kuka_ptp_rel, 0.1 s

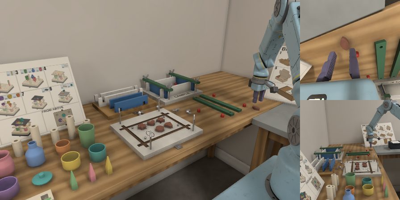R joints 47 47 -2 91 -11 49 -56, 435 -429 851, 0 0 -100, 13 99 0, 33. Torso joints 498. Camera -42 525 1251, 75 -53 -39, -58 -82 -1

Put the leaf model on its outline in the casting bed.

PTP_REL {A1 -0.02, A2 0.35, A3 0.00, A4 0.07, A5 0.14, A6 -0.47, A7 0.16}
